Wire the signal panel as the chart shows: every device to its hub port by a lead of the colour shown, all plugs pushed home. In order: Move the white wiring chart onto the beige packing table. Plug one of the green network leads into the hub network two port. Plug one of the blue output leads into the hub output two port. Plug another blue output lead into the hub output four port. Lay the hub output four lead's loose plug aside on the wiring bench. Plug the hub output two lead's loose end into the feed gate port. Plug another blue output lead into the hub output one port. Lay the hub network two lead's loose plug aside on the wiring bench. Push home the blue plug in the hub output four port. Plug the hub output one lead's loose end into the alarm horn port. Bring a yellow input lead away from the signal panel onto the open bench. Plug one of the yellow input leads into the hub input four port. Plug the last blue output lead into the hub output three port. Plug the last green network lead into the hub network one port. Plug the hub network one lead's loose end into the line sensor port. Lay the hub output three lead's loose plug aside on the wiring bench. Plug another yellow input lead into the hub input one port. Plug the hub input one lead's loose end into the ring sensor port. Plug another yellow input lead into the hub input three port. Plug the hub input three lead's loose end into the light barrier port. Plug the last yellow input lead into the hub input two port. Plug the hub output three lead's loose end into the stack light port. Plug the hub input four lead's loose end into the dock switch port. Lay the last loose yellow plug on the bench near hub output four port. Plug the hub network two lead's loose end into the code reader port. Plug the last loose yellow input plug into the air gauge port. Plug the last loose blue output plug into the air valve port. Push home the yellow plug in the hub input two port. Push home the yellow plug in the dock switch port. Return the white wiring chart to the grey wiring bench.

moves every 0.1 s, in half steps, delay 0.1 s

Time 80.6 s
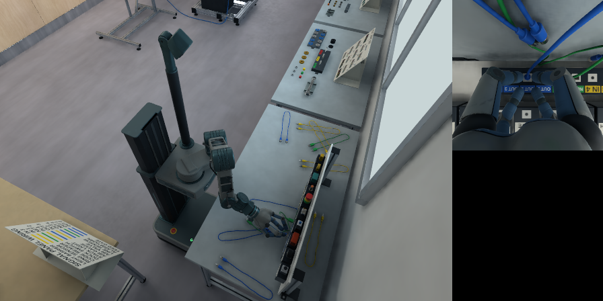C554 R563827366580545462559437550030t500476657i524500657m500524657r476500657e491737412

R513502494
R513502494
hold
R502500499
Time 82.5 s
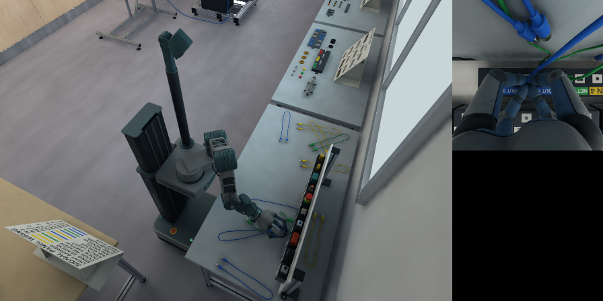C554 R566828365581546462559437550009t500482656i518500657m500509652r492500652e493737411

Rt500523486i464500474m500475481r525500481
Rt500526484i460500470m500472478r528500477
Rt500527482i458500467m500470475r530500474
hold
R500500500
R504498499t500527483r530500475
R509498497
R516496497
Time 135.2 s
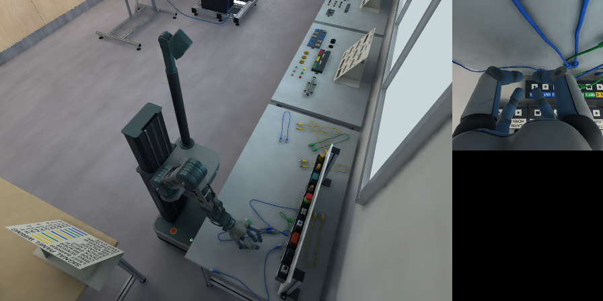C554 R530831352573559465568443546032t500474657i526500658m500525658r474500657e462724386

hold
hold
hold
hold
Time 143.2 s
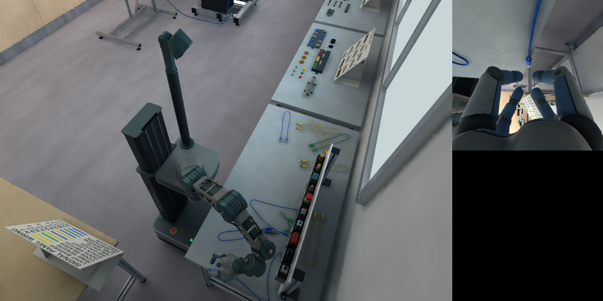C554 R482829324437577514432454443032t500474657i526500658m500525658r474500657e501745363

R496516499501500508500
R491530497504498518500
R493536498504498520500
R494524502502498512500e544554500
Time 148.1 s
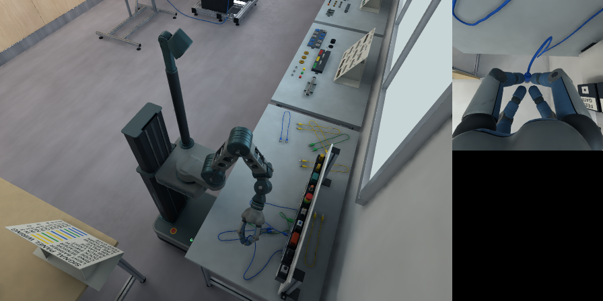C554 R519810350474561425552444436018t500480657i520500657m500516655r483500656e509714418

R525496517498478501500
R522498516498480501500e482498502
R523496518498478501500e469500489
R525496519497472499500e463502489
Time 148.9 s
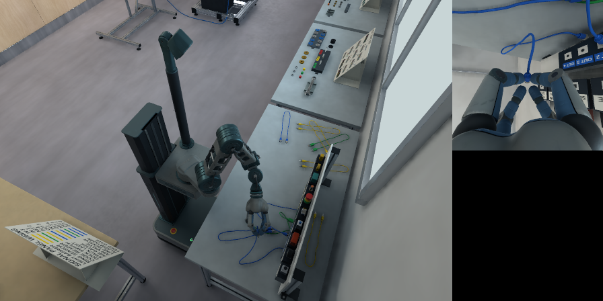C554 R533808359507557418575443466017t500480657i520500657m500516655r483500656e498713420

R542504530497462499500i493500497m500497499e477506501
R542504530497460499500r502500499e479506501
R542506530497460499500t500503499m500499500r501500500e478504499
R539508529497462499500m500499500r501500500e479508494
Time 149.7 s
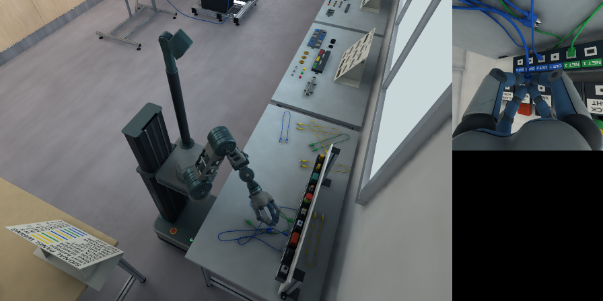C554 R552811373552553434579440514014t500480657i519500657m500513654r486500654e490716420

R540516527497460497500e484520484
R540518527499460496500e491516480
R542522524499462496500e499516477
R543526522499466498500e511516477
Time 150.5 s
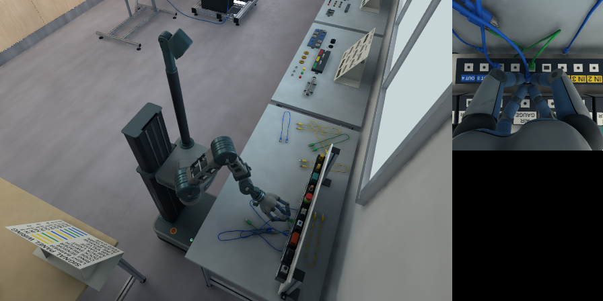C554 R570821383578549462562439549014t500480657i519500657m500513654r486500654e492725414

Ri494500498m500501500r499500501
Rt500502500i496500499m500503501r497500502
hold
R502500499t500502499
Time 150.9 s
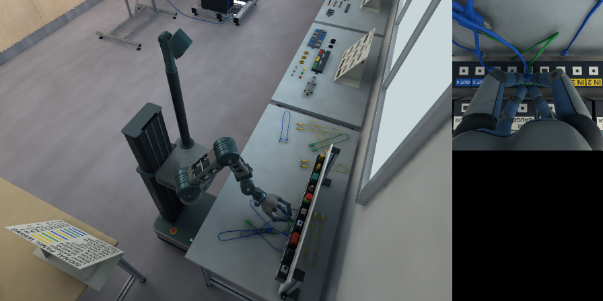C554 R571822384578549463562439549015t500480657i520500657m500514655r485500655e495727415

R506502498500498500500r499500500
R509506495t500501499i497500499
R507506496t500501500i499500500
R502506499499500498500t500499501i501500500m500501500r499500500
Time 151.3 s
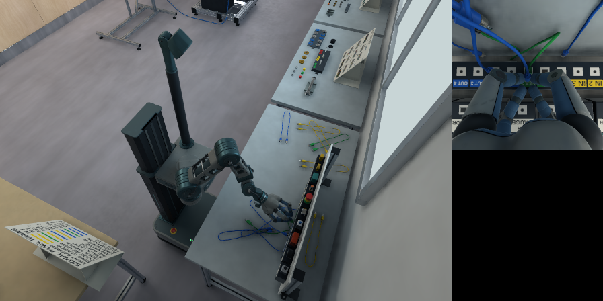C554 R573823383579549463562439549017t500480657i520500658m500515655r484500656e496727414

R498506501495500491500t500496500i503500499m500503500r497500500
R496506501492500484500t500495500i504500499m500505500r496500500
R497504503491500480500m500504500
R497502503492500482500i502500500r497500500
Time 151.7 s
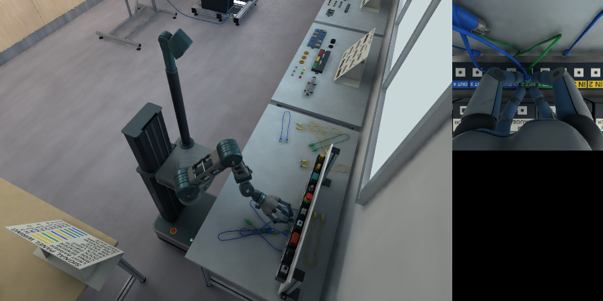C554 R573824383582542462557436552024t500476657i524500657m500519655r481500656e498732417

R499502503494500487500m500503501r497500501
Rm500504501r496500501
R500500500m500504501
Rt500505500i496500500m500499501r502500501
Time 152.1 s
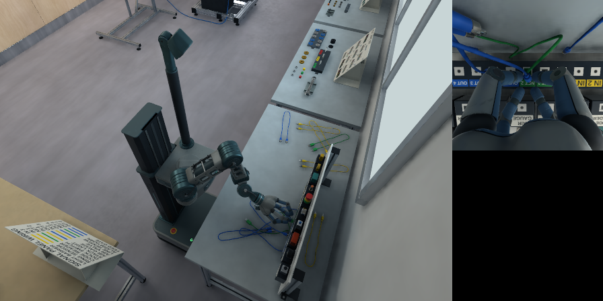C554 R572824384585534460552434554029t500475657i525500657m500522656r477500656e499740420

Rm500498501r502500501
Rt500505500i496500500r503500501
Rt500501500i501500500m500497501r504500501
Rt500499500i501500500m500496500r504500500
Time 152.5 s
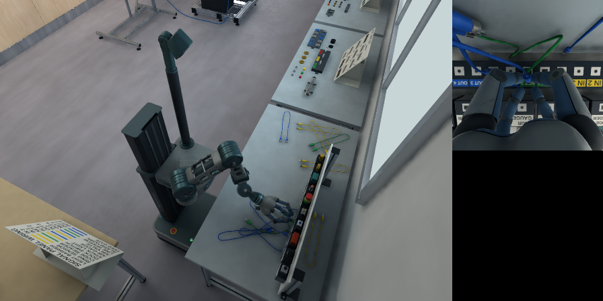C554 R572824384585534460552434554023t500479658i522500658m500521657r479500657e499740421

Rt500503498i495500498m500497498r503500498
Ri493500498m500498498r502500498
Rt500504499m500498499r502500498
hold
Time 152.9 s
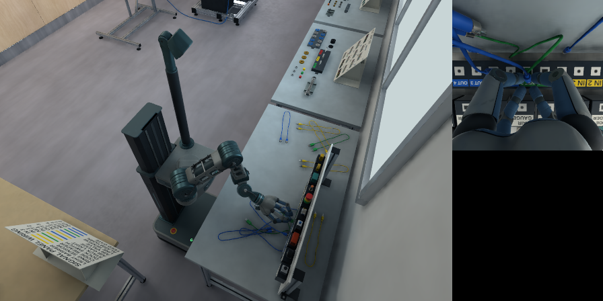C554 R572824384585534460552434554019t500480657i521500657m500518656r483500656e499740420

hold
R498498501
R494492502
R488486502501500502500
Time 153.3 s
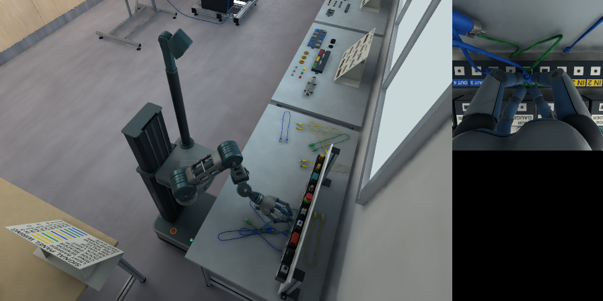C554 R572824384585534460552434554018t500480657i521500657m500516656r484500655e499740421

R475478489502500506500
R463476472505500509500
R451486442507500515500
R446500419508500518500e453438410
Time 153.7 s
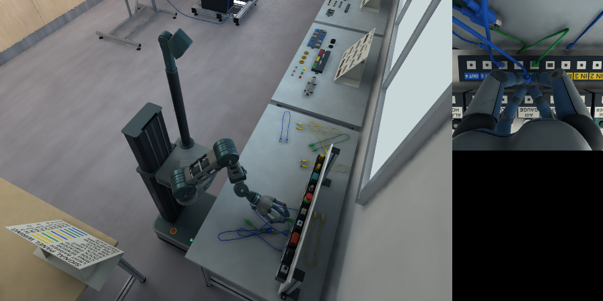C554 R566820380583539461555435553018t500480657i521500657m500516656r484500655e495733417

R446512406508500518500e431450392
R448516406508500518500e423464395
R460518412510498518500e431482405
R476520422509498514500
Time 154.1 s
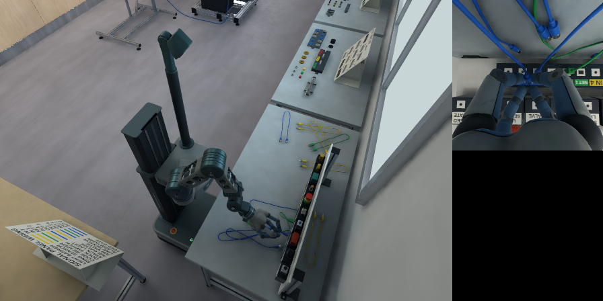C554 R554823361577552463564440548017t500480657i521500657m500516656r484500655e483723398

R490520438506498511500
R503520457505498509500
R506514479
hold
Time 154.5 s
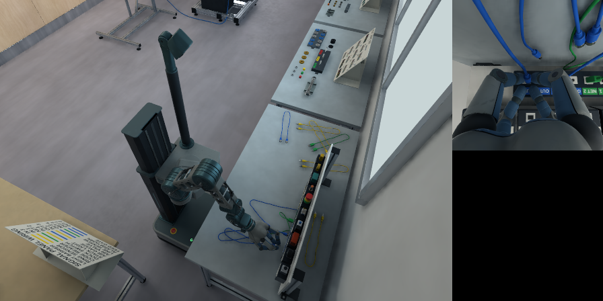C554 R553827349573559466568443546017t500480657i521500657m500516656r484500655e477724385

hold
R500498500
R499496503
R496484514
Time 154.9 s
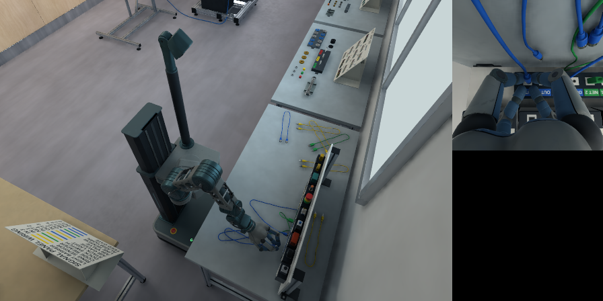C554 R553827349573559466568443546017t500480657i521500657m500516656r484500655e477724384

R496472531499502498500
R505468553499506498500
R520472571499506498500
R535478581499508498500
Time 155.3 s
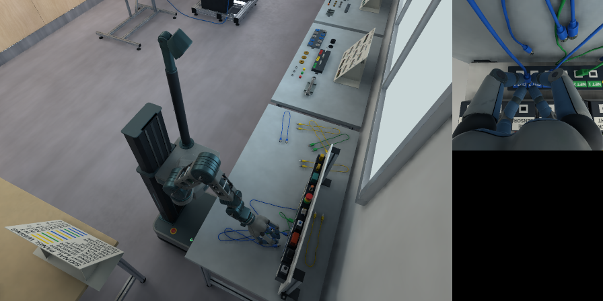C554 R553822357573558464568442545017t500480657i521500657m500516656r484500655e476720390

R544484580499508496500
R550492580499508496500
R553498577499508496500
R551504565499508496500
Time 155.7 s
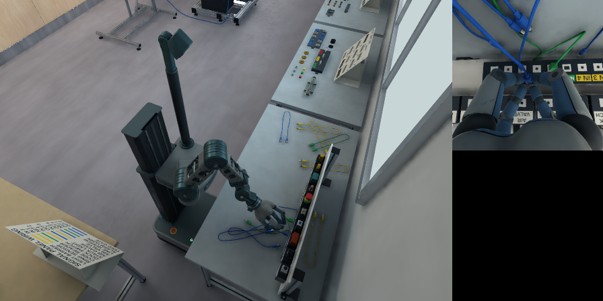C554 R562819374572557461569441542017t500480657i521500657m500516656r484500655e484718405

R548510549499506498500e522534541
R540514531
R528514514
R519510506500500500500
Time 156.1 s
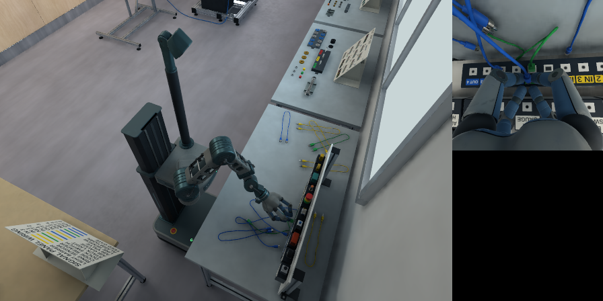C554 R571821383572556458570440539017t500480657i521500657m500516656r484500655e491724414

hold
hold
hold
R506508498
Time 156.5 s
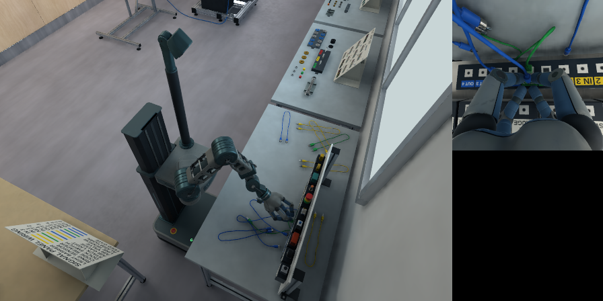C554 R573822383572556458570440539017t500480657i521500657m500516656r484500655e493725414

R509512497498502501500t500502499i497499498
R508512497t500501500i499500500
R502508499499500498500t500499500i501500500m500501500r499500500
R494504500494494487500t500497500i503500500m500503500r497500500
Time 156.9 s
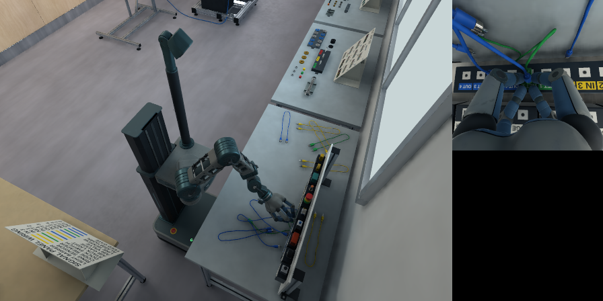C554 R574824383571555457570440539018t500480658i522500658m500516656r484500655e495727415

R488504502487488479500i502500500
R487504506482486472500r498500500
R485504507482486472500
R492504507488490483500
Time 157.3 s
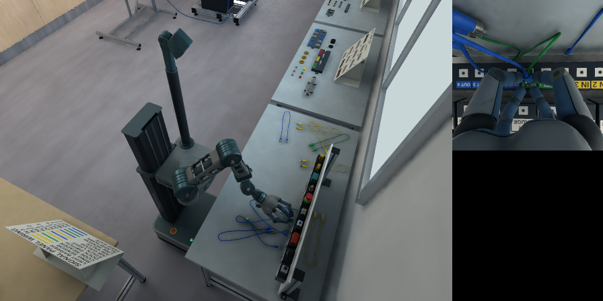C554 R572825383582540458557435550023t500477657i524500658m500519656r481500655e497734419

R497502503m500502501r498500501
Rm500503501
Rt500505500i494500500m500498501r501500502
Rm500497501
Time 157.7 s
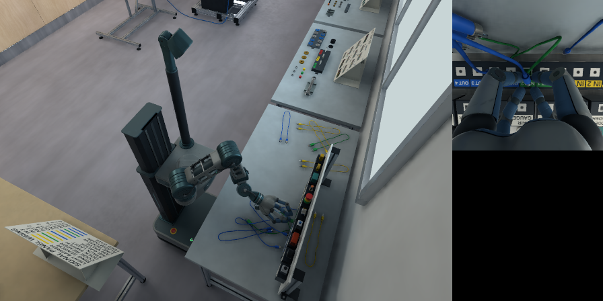C554 R572825384585534460552434554025t500477658i524500658m500521657r480500656e498741421

Rt500505500i494500500r503500501
Rt500503499i496500498m500497499r503500499
Rt500504498i495500497m500495498r505500498
Ri495500498
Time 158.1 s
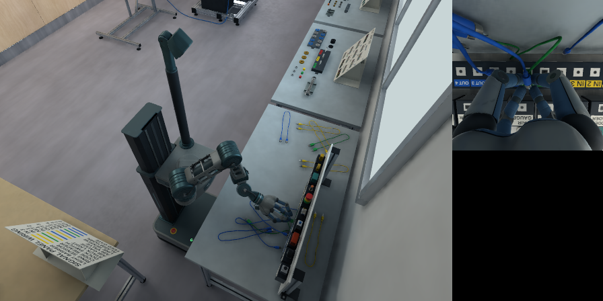C554 R572825384585534460552434554015t500483657i517500657m500517657r483500657e498741421

hold
Rt500501500
hold
hold
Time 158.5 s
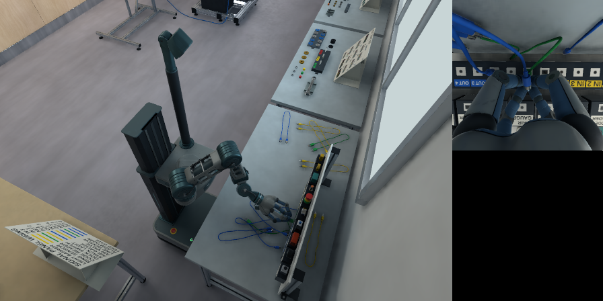C554 R572825384585534460552434554009t500485656i513500656m500514656r486500656e498741421

R483484499
R460470494503504501500r501500500
R437464477504508507500
R427466457506512511500m500499500
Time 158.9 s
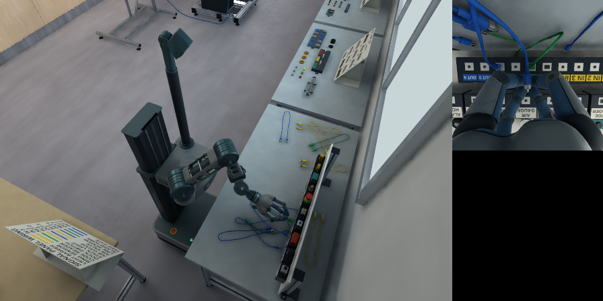C554 R566821383584535458554434552009t500486656i513500656m500514656r487500656e494737421

R423474439506516513500
R421482427506518513500e435446450
R425494420509520514500t500497502i504500502m500504502r496500502e422460444
R428506416511520515500e419468440
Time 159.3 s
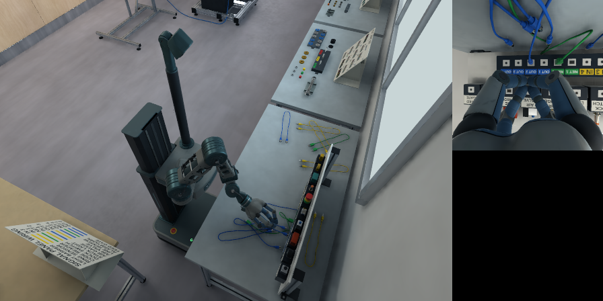C554 R549816370575545451565437542009t500486656i513500656m500513656r487500656e482725414

R438520415512522517500t500498501e438482447
R449532416514524516500
R465552421516524516500
R480568429516524516500
